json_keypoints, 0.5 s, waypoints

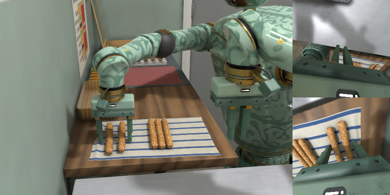R 634 85 17, 0 1 -100, 95 -31 0, 68. L 434 344 122, 0 1 -100, 95 -30 0, 12. Base. Camera 810 809 448, -32 -86 -39, -93 36 -2
{"right": {"points": [634.1, 83.5, 137.1, 592.4, 98.2, 17.2, 676.5, 70.9, 17.1]}, "left": {"points": [434.2, 343.0, 242.2, 449.5, 338.7, 122.2, 418.5, 348.6, 122.3]}, "base": [0.0, 0.0, 0.000]}

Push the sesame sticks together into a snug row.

{"right": {"points": [634.5, 84.0, 137.1, 596.5, 97.5, 17.1, 673.4, 72.6, 17.2]}, "left": {"points": [434.2, 343.0, 242.2, 449.4, 338.7, 122.1, 418.5, 348.5, 122.2]}, "base": [0.2, 0.0, 0.000]}
